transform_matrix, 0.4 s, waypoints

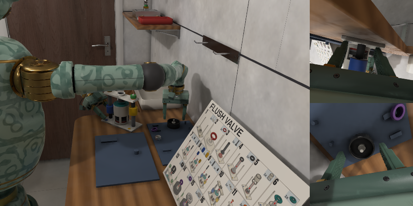R 569 -440 57, 0 0 -100, -42 91 0, 72. L 494 -135 22, -9 -86 -51, 99 -10 0, 55. Base. Camera -426 -845 594, 82 41 -40, 46 -89 3
right matrix: -0.906 -0.423 0.000 0.569 -0.423 0.906 0.003 -0.440 -0.001 0.002 -1.000 0.057; gripper: 0.072
left matrix: 0.053 0.995 -0.087 0.494 0.505 -0.102 -0.857 -0.135 -0.861 0.001 -0.508 0.022; gripper: 0.055
base: 0.000 0.000 0.000

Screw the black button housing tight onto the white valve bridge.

right matrix: -0.907 -0.422 -0.003 0.571 -0.422 0.907 -0.004 -0.440 0.005 -0.003 -1.000 0.027; gripper: 0.048
left matrix: 0.052 0.995 -0.086 0.494 0.527 -0.101 -0.844 -0.134 -0.848 -0.001 -0.529 0.011
